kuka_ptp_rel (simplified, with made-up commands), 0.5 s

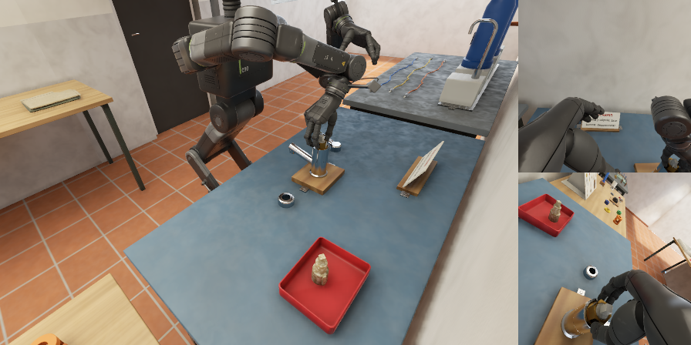R joints 108 12 -119 86 103 -104 172, 452 -127 140, -1 -1 -100, -25 -97 1, 32, tips 16 24 124, 24 70 125, 6 71 125, -10 43 56, -22 42 51. L joints 42 32 -8 138 52 -95 76, 422 127 321, 21 -71 -67, -98 -18 -11, 96, tips 15 12 123, 21 -106 124, 4 -106 125, -13 -107 122, -28 -104 102. Torso joints 291. Base. Camera 762 -755 546, -54 59 -60, 77 64 -7

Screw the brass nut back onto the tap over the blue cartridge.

R: PTP_REL {A1 5.64, A2 6.14, A3 -2.59, A4 20.40, A5 -21.64, A6 12.25, A7 -27.29}
R: GRIP(46.7)
R: SET_thumb({thumb_x -0.5, thumb_y -7.2, thumb_z 0.0})
R: SET_index({index_x 0.2, index_y 6.5, index_z -0.1})
R: SET_middle({middle_x 0.1, middle_y 5.8, middle_z 0.0})
R: SET_ring({ring_x 0.3, ring_y -2.0, ring_z 8.9})
R: SET_little({little_x -0.1, little_y -1.1, little_z 4.3})
L: PTP_REL {A1 0.35, A2 -0.02, A3 0.00, A4 -0.02, A5 0.14, A6 -0.22, A7 0.13}
SET_torso({t1 -1.2})
